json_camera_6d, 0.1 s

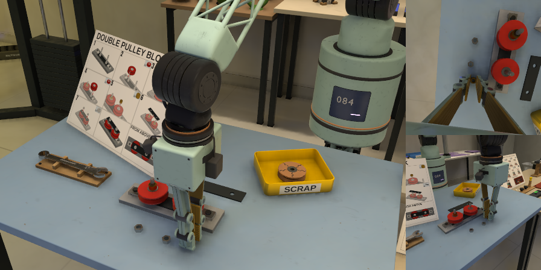R -26 203 843, 0 86 52, 43 -47 77, 18. Camera 635, 0 -86 -52
{"arm": {"position": [-0.026, 0.203, 0.843], "rotation": [-0.905, -0.220, 0.366, 0.426, -0.467, 0.775], "gripper": 0.018}}

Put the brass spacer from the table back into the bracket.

{"arm": {"position": [-0.026, 0.179, 0.828], "rotation": [-0.904, -0.220, 0.366, 0.427, -0.466, 0.775], "gripper": 0.012}}
